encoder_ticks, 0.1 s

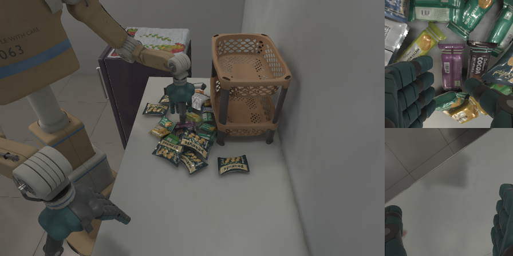R joints 53 14 57 16 -109 -82, 662 -241 243, 0 0 -100, 0 100 0, 156, tips 0 -96 181, 43 93 184, 14 93 184, -14 93 184, -43 93 184. L joints 7 31 95 -148 101 -40, 433 412 86, 1 -1 -100, 71 -71 1, 51, tips 0 40 180, 43 -36 183, 14 -36 183, -14 -36 183, -43 -36 183. Torso joints 733. Camera 1059 -297 892, -45 57 -69, 79 61 -1
2651,2209,2702,2232,809,1114,156,0,-96,181,43,93,184,14,93,184,-14,93,184,-43,93,184,2131,2404,3134,365,3192,1593,51,0,40,180,43,-36,183,14,-36,183,-14,-36,183,-43,-36,183,733

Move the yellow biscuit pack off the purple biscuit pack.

2651,2209,2703,2232,809,1114,156,0,-96,181,43,93,184,14,93,184,-14,93,184,-43,93,184,2117,2395,3124,354,3171,1583,53,0,41,181,43,-38,184,14,-38,184,-14,-38,184,-43,-38,184,733
